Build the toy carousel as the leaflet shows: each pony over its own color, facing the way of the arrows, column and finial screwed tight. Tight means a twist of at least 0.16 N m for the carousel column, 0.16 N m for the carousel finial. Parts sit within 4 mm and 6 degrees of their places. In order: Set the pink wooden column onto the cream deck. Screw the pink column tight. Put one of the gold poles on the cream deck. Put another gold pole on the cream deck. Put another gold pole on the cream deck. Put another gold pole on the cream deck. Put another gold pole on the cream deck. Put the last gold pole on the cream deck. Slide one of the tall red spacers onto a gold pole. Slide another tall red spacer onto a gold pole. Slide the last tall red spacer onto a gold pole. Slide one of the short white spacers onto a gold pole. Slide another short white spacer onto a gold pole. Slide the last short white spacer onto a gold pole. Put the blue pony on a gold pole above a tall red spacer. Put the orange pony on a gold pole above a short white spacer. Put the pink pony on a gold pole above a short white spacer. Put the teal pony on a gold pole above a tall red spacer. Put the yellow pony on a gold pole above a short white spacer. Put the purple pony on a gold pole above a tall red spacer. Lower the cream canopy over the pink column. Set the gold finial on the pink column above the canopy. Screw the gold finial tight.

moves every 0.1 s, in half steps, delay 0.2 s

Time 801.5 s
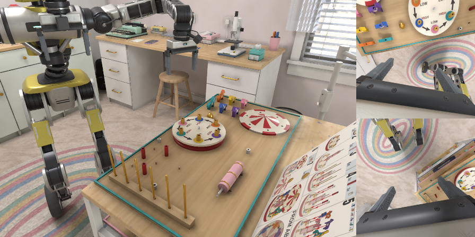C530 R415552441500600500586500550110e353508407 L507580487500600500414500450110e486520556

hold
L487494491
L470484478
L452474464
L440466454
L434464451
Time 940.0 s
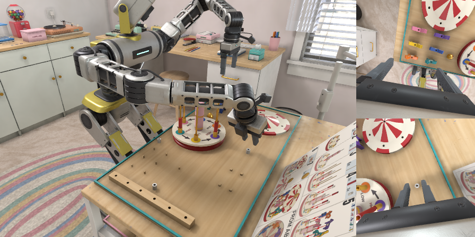C530 R565617417532589532571500430030e476565409 L561588516500600500444500417110e537518582

hold
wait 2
R500520500
R500542502
R500544502
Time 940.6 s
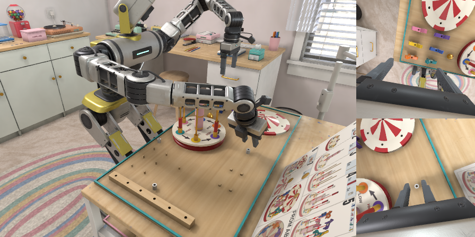C530 R566618417532589532571500430030e477566410 L561588516500600500444500417110e537518582

R500530502
R500516502
hold
hold
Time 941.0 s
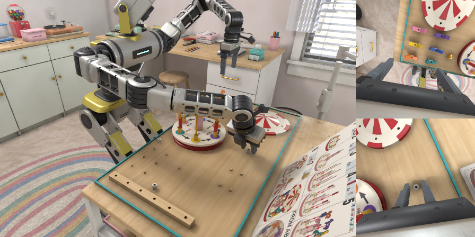C530 R566626417532589532571500430030e477570410 L561588516500600500444500417110e537518582

R500500500500502500479
hold
hold
hold
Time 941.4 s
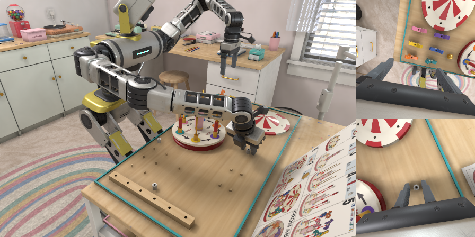C530 R565627417532589532571500429025e477570410 L561588516500600500444500417110e537518582

hold
R500500500500500500496
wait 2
R500472500
R500444500
R500418500
R498406500
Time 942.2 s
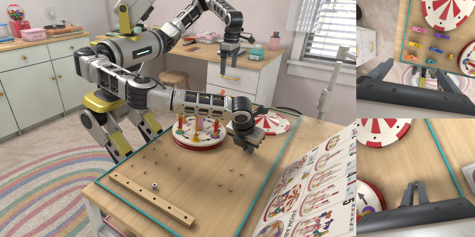C530 R566625417532589532571500429013e477569410 L561588516500600500444500417110e537518582

R492398500
R481402504500498500500
R457414510
R434430514500498500500e436456453
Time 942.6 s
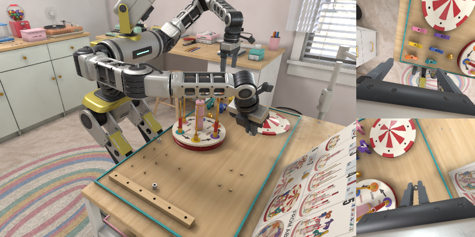C530 R565605417532589532570500429013e475559408 L561588516500600500444500417110e537518582

R417452517502496500500
R407468519
R402478520502496500500
R400480521500496502500
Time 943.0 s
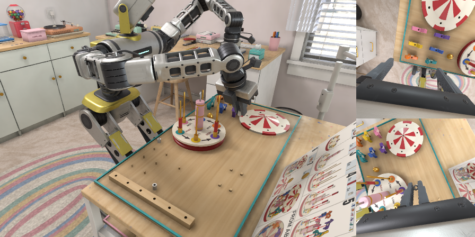C530 R552590420532589532572499430013e463550399 L561588516500600500444500417110e537518582

R404482520500496502500
R413484518
R436490514
R462494509502498502500
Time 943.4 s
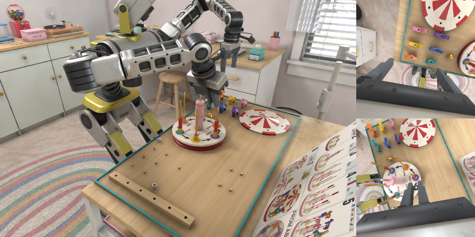C530 R531585424532589533573499432013e444549391 L561588516500600500444500417110e537518582

R481498504
R492500500500498500500
R496500501
hold
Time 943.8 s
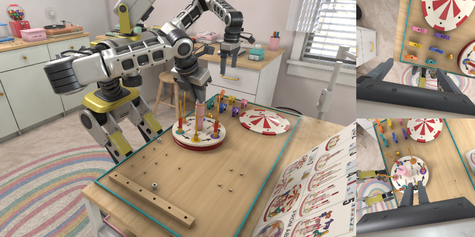C530 R521583426530589533574500433013e436549389 L561588516500600500444500417110e537518582

R500500500
hold
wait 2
R502510500
R502520498
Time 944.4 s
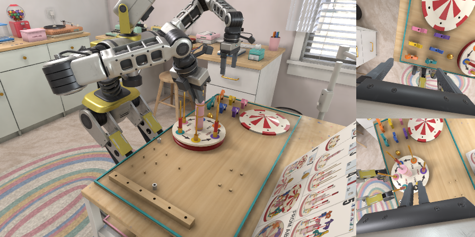C530 R520583426531589533574500433013e435549389 L561588516500600500444500417110e537518582

R500524498
R500522498e496500499
R500522500e498500500
R500522500
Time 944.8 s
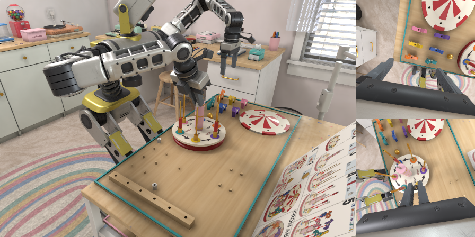C530 R520586426531589534574500433013e435550388 L561588516500600500444500417110e537518582

R500534500502500500500
R500548500
R500570500500500500500
R498586500
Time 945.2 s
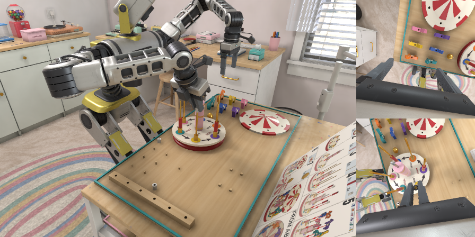C530 R521592426530589534574500433013e435552388 L561588516500600500444500417110e537518582

R498576500
R500552500
R500536500
R500528500
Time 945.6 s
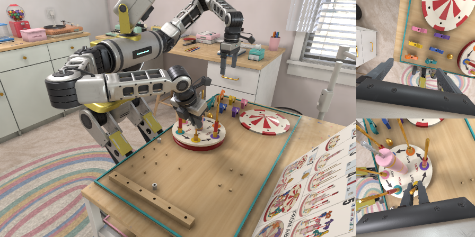C530 R520608426530589534574500433013e434558387 L561588516500600500444500417110e537518582

R500516500
R500504500
hold
hold
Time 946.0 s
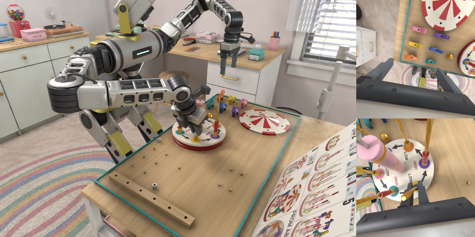C530 R520614426531589534574500433013e434561387 L561588516500600500444500417110e537518582

hold
R500500500500500500514
hold
hold
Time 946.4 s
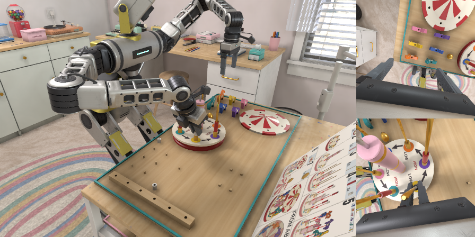C530 R520614426531589534574500433013e434561387 L561588516500600500444500417110e537518582

hold
R500490500
R500462500
R500432500e502466502
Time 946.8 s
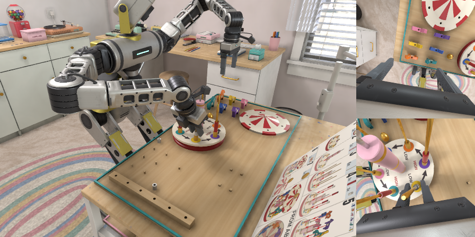C530 R520614426531589534574500433027e434561387 L561588516500600500444500417110e537518582

R500412500
R500402500500500500504
R500398500
R497404493
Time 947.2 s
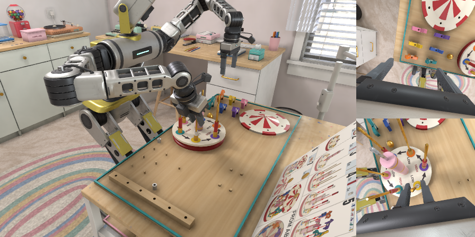C530 R520601426531589534574500433027e434555387 L561588516500600500444500417110e537518582

R486420477500504502500
R475450459500508502500
R464494442500510500500
R458534435500512500500
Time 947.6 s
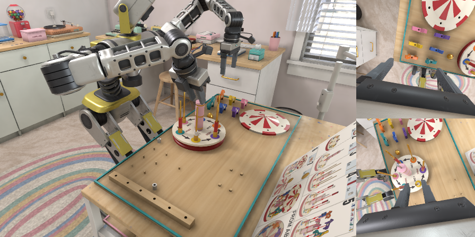C530 R519581424531589533574500432031e434548388 L561588516500600500444500417110e537518582

R456556432500512500500e436526494
R456562432500512500500e435526498
R456564432500512500500e441526501
R458564433500512500500
